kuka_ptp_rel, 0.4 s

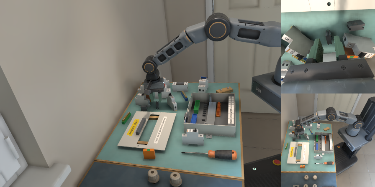R joints 26 67 56 0 58 -95, 602 -263 60, -1 1 -100, 93 -36 -1, 30. Torso joints 547. Base. Camera 798 799 703, -10 -87 -49, -97 20 -16

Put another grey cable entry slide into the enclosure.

PTP_REL {A1 0.02, A2 3.77, A3 -2.06, A4 -0.25, A5 -1.93, A6 0.11}
